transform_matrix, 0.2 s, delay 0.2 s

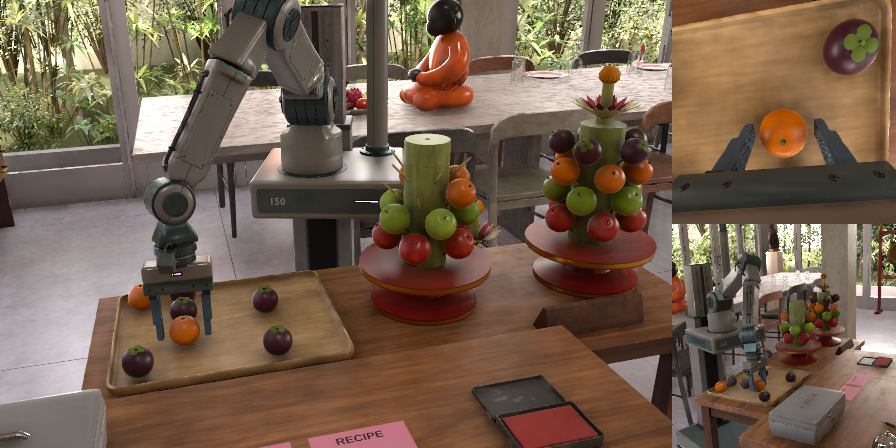R 582 -165 31, 13 4 -99, 26 -97 0, 67. Base. Camera 1507 182 590, -93 -8 -37, -8 100 -2
matrix: 0.957 0.260 0.129 0.582 0.257 -0.966 0.035 -0.165 0.134 0.000 -0.991 0.031; gripper: 0.067
base: 0.000 0.000 0.000

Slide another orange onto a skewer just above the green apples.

matrix: 0.957 0.260 0.131 0.582 0.258 -0.966 0.034 -0.165 0.135 0.001 -0.991 0.031; gripper: 0.044
base: 0.000 0.000 -0.001
